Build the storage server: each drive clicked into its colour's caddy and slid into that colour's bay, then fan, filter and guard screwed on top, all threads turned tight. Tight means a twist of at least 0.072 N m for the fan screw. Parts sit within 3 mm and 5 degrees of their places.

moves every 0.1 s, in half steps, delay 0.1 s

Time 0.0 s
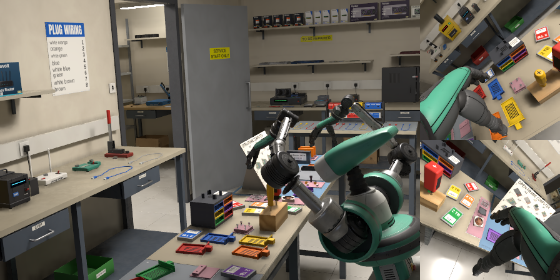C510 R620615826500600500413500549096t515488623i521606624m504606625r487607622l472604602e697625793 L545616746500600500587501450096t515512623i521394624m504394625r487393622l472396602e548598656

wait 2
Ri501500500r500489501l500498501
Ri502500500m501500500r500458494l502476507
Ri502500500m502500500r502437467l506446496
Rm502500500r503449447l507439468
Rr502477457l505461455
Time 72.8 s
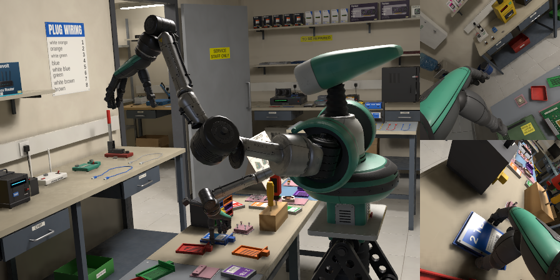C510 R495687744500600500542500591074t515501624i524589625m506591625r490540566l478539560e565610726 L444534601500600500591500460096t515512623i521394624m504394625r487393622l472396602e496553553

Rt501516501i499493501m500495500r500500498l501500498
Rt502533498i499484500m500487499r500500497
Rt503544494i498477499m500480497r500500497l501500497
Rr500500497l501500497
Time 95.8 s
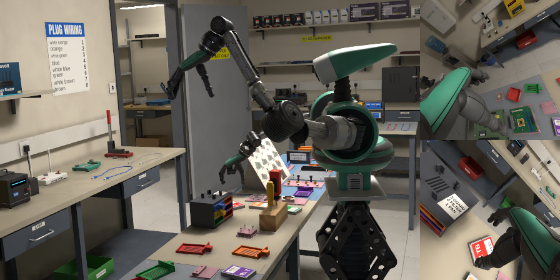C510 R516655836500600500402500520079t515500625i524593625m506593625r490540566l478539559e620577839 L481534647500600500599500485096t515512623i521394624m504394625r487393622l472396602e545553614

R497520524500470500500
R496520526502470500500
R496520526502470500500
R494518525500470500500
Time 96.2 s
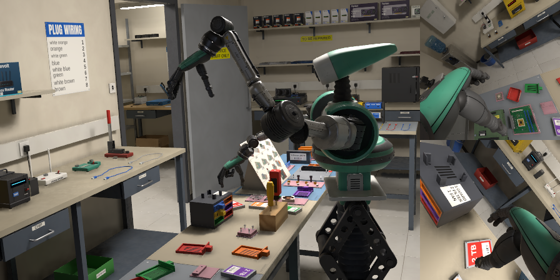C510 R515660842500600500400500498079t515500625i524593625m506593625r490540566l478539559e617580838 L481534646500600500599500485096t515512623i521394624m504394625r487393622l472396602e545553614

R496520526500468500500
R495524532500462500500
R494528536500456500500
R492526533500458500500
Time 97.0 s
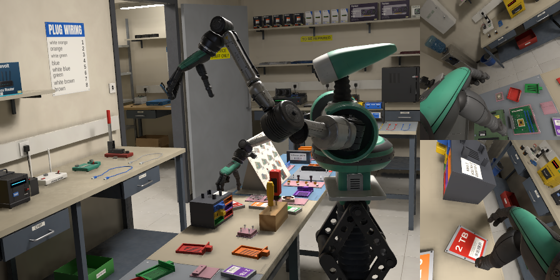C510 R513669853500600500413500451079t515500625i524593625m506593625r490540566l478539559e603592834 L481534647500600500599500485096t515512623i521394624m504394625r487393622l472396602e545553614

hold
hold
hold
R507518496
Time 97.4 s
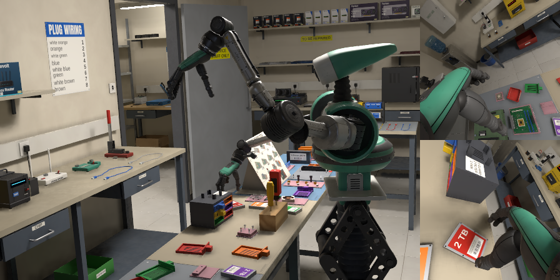C510 R513669854500600500415500448079t515500625i524593625m506593625r490540566l478539559e602593834 L481534647500600500599500485096t515512623i521394624m504394625r487393622l472396602e545553614

R512536493500502500500
R515548489e505508497
R514550491
R510546494
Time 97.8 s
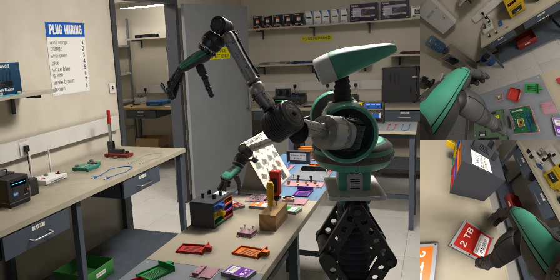C510 R515677852500600500414500449079t515500625i524593625m506593625r490540566l478539559e602595833 L481534647500600500599500485096t515512623i521394624m504394625r487393622l472396602e545553614

R505542495
R502532499
R500522498
R500512500
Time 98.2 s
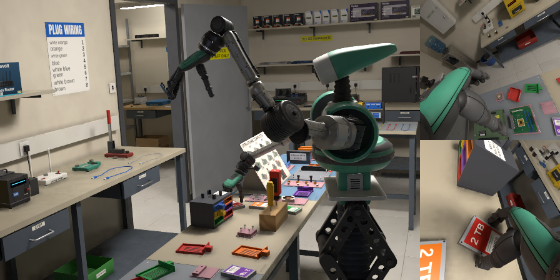C510 R516685852500600500414500449079t515500625i524593625m506593625r490540566l478539559e600599831 L481534647500600500599500485096t515512623i521394624m504394625r487393622l472396602e545553614

hold
hold
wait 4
R500500502
hold
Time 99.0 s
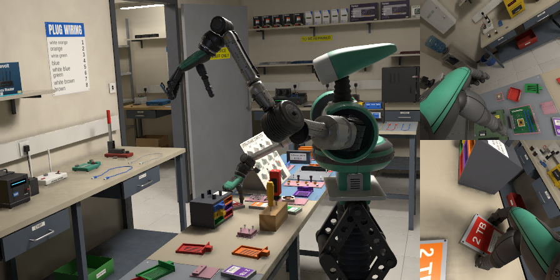C510 R516686852500600500414500449079t515500625i524593625m506594625r490540566l478539559e600599831 L481534647500600500599500485096t515512623i521394624m504394625r487393622l472396602e545553614

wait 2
Rt500504500i500495500m500495500
Rt500510500i500489500m500489500
Rt500510500i500488500m500488500
Rt500510500i500501500m500494500
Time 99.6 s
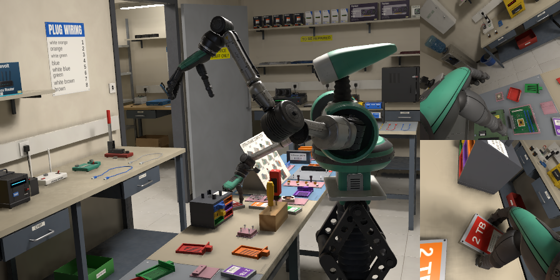C510 R516686852500600500414500449068t515505625i524587625m506588626r490540566l478539559e599600831 L481534647500600500599500485096t515512623i521394624m504394625r487393622l472396602e545553614

Rt500506500i499498500m500498499
Rt501522499i499490500m500491499r500500497l501500498
Rt502535495i499481499m500483497
Rt503538493i499480498m500481496r500500497l501500497
Rt503539492i498479498m499479496r500500497
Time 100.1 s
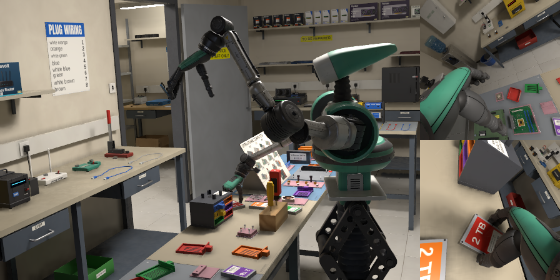C510 R516686852500600500414500449065t515507625i524586626m507587625r490540564l479540558e600600831 L481534647500600500599500485096t515512623i521394624m504394625r487393622l472396602e545553614

Rt503539492r500500497l500500498
Rr500500497l500500498
Rr500500497l500500498
R500496500
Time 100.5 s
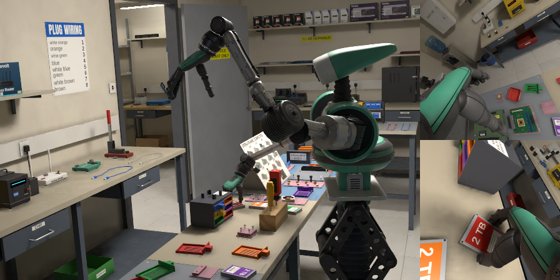C510 R516686852500600500414500449064t515508625i523586626m506586625r490540560l479540555e600600831 L481534647500600500599500485096t515512623i521394624m504394625r487393622l472396602e545553614

R500490500r500501497l500501498
R500476500500502500500
R500458498500504500500
R498440491500514500500r499501499l500501498
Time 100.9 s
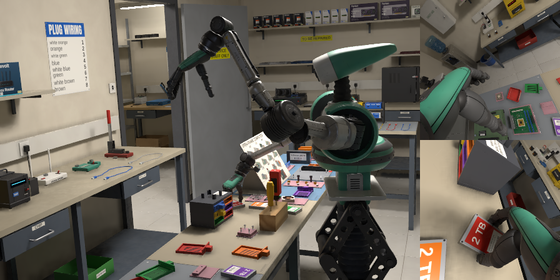C510 R516683852500600500414500450064t515508625i523586626m506586625r490541557l479541553e602597833 L481534647500600500599500485096t515512623i521394624m504394625r487393622l472396602e545553614

R495426478500532500500
R493426470500542500500
R494436472500540502500t502539492r500502499
R494446474500534502500
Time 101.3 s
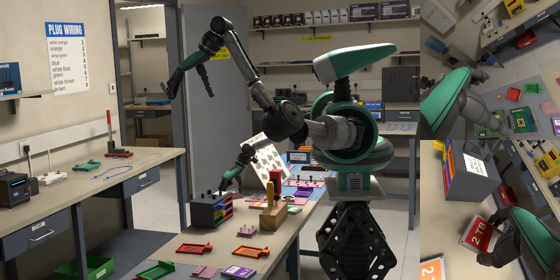C510 R515669848500600501405501470064t515508625i523586626m506586625r490541556l478541551e612586837 L481534647500600500599500485096t515512623i521394624m504394625r487393622l472396602e545553614

R493448476498532500500
R493450476498532500500
R495452478498532500500
R494452480500532502500
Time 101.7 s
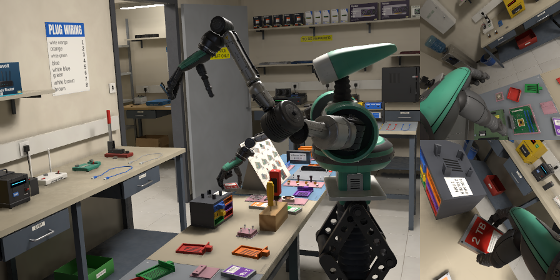C510 R514659843500600500400500493064t515508625i523586626m506586625r490543556l478541551e617580838 L481534647500600500599500485096t515512623i521394624m504394625r487393622l472396602e545553614

R494452480500532502500
R495448476498534500500
R494440472498540500500
R492440473500540500500
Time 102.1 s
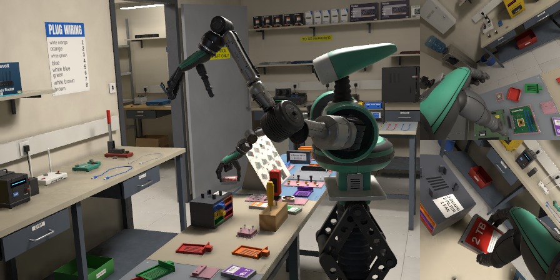C510 R513649838500600500401500517064t515508625i523586626m506586625r490543556l478541551e619577839 L481534647500600500599500485096t515512623i521394624m504394625r487393622l472396602e545553614

R493446478500534500500
R495464485500524500500
R497482493500512500500
hold
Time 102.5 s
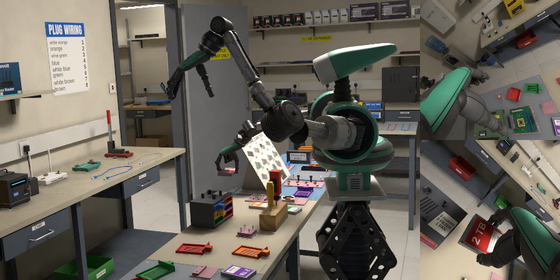C510 R512640834500600500407499538064t515508625i523586626m506586625r490543556l478541551e618577839 L481534647500600500599500485096t515512623i521394624m504394625r487393622l472396602e545553614

hold
Rt501539492
hold
hold
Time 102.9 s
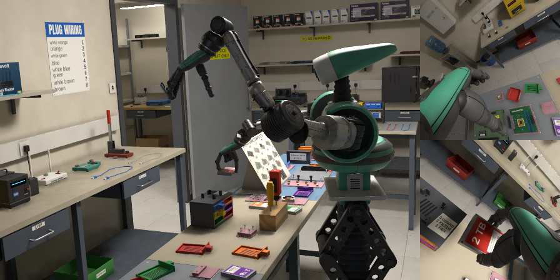C510 R512639834500600500408500538064t514508625i523586626m506586625r490543556l478541551e618577839 L481534647500600500599500485096t515512623i521394624m504394625r487393622l472396602e545553614

R500500498
hold
R502498499
hold
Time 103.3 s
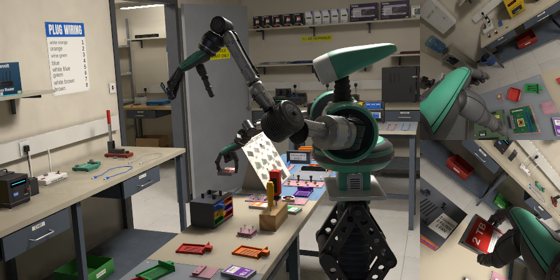C510 R512640834500600500408500538064t514508625i523586626m506586625r490543556l478541551e618577839 L481534647500600500599500485096t515512623i521394624m504394625r487393622l472396602e545553614

hold
hold
B501505500
B502514500
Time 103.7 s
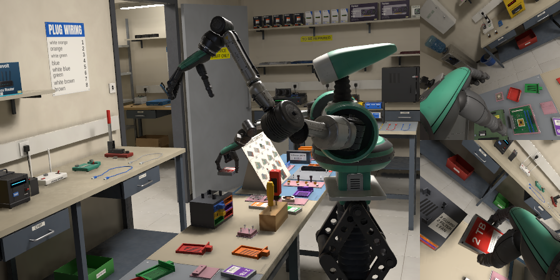C510 R512640834500600500408500538064t514508625i523586626m506586625r490543556l478541551e618577838 L481534647500600500599500485096t515512623i521394624m504394625r487393622l472396602e545553613

B503524500
R496494489 B504534500
B505542501
B507550501
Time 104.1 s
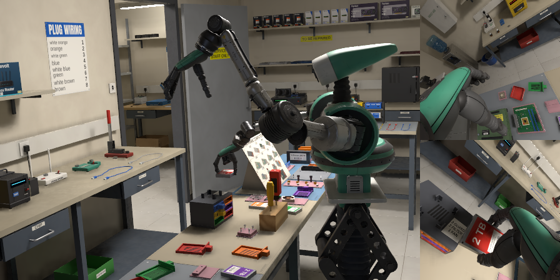C510 R508640821500600500408500538064t514508625i523586626m506586625r490543556l478541551e614577826 L478534634500600500599500485096t515512623i521394624m504394625r487393622l472396602e541553600

B507555501
B508558500
B508560501
B508561501
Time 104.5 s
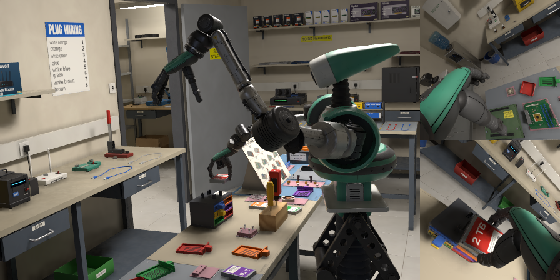C510 R501640797500600500407500538064t514508625i523586626m506586625r490543556l478541551e607577802 L471534610500600500599500485096t515512623i521394624m504394625r487393622l472396602e535553577

B507560501
B507556500
B507552501
B506545501
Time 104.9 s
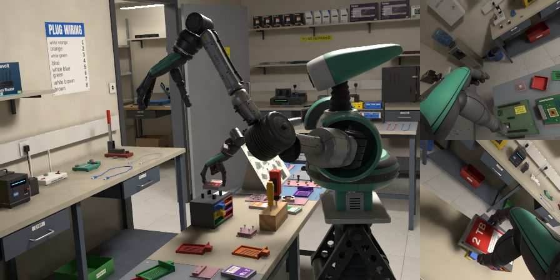C510 R494639772500600501407500538064t514508625i523586626m506586625r490543556l478541551e600577779 L464534585500600501599500486096t515512623i521394624m504394625r487393622l472396602e528553553

B505538501
B504529500
B503519500
B501508500
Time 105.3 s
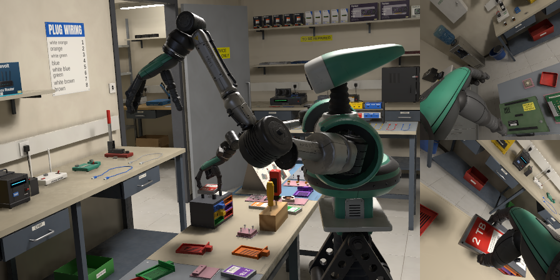C510 R490639760500600501407500538064t514508625i523586626m506586625r490543556l478541551e596577766 L460534572500600501599500486096t515512623i521394624m504394625r487393622l472396602e525553541

Rt504539492
hold
hold
hold
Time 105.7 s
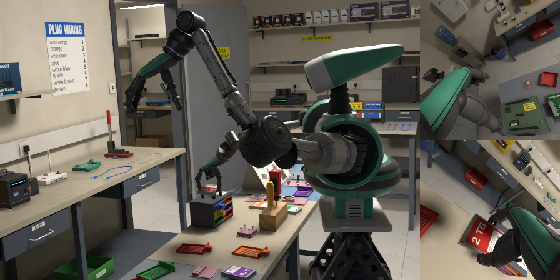C510 R490640761500600500407500538064t515508625i523586626m506586625r490543556l478541551e596577766 L461534574500600500599500486096t515512623i521394624m504394625r487393622l472396602e525553541

hold
hold
hold
hold
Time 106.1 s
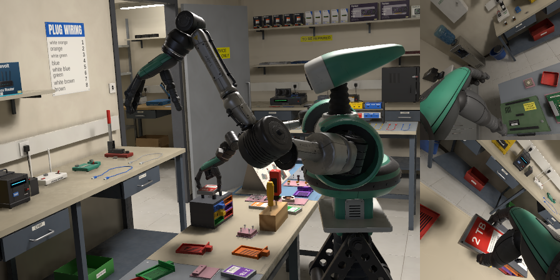C510 R490639760500600500407500537064t515508625i523586626m506586625r490543556l478541551e596577766 L461534572500600500599500486096t515512623i521394624m504394625r487393622l472396602e525553540

hold
hold
R497504487500512500500
R494512474500524500500
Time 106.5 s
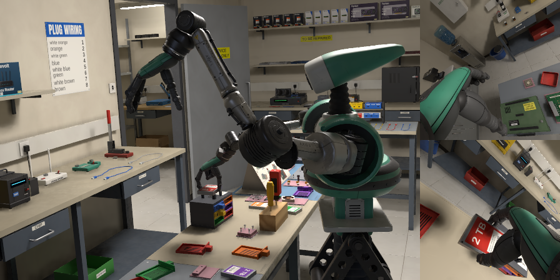C510 R490640760500600500408500540064t515508625i523586626m506586625r490543556l478541551e596577766 L461534573500600500599500486096t515512623i521394624m504394625r487393622l472396602e525553540

R491522461500536500500
R488526454500544500500t502539492i499479498
R486532447500552500500
R484534443500558500500
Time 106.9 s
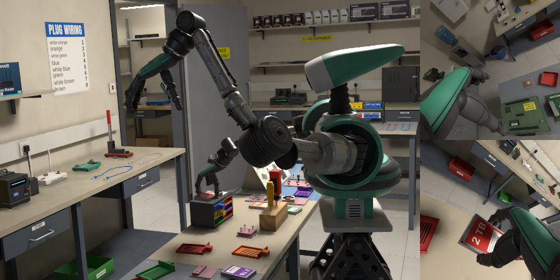C510 R488646751500600500425500566064t515508625i524586626m506586625r490543556l478541551e586584764 L461534573500600500599500486096t515512623i521394624m504394625r487393622l472396602e525553540

R485536441500560500500
R485536441500560500500
R485538441500560500500
R485536439500560500500e419548444
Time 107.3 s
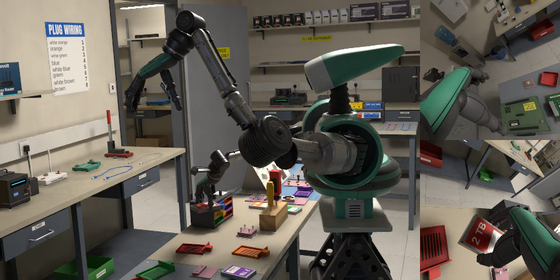C510 R484654738500600500460500592064t515508625i524586626m506586625r490543556l478541551e570596756 L461534573500600500599500486096t515512623i521394624m504394625r487393622l472396602e525553540

R485536441502560500500e422544439
R484534443502558500500e427540434
R486532447500552500500
R488526454500546500500
